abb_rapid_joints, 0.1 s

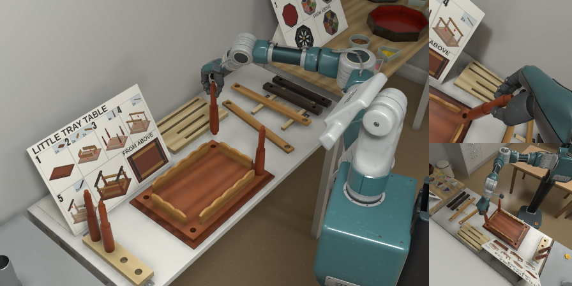R joints 112 78 -114 81 79 -53 28, 571 -530 259, 1 1 -100, 94 -35 1, 13, tips 14 32 125, 20 60 126, 4 60 126, -10 40 66, -22 39 60. Torso joints 702. Base. Camera 66 808 1308, 26 -70 -66, -94 -35 1
MoveAbsJ [111.9,78.3,-114.4,81.0,78.8,-53.3,27.7], vmax, fine, tool0;
g_MoveTo 13.3;
Set_thumb [13.8,31.7,124.8];
Set_index [20.1,59.7,125.7];
Set_middle [4.3,60.2,125.6];
Set_ring [-9.8,40.1,65.8];
Set_little [-21.6,39.1,59.5];
Set_torso [701.7];
Set_base [0.0,0.0,0.0];

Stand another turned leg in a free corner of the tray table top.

MoveAbsJ [109.8,79.2,-114.6,81.2,79.3,-49.7,28.1], vmax, fine, tool0;
g_MoveTo 0.0;
Set_thumb [14.5,40.4,122.7];
Set_index [19.8,56.2,124.7];
Set_middle [4.5,56.8,124.1];
Set_ring [-9.8,40.2,66.2];
Set_little [-21.2,39.1,59.9];
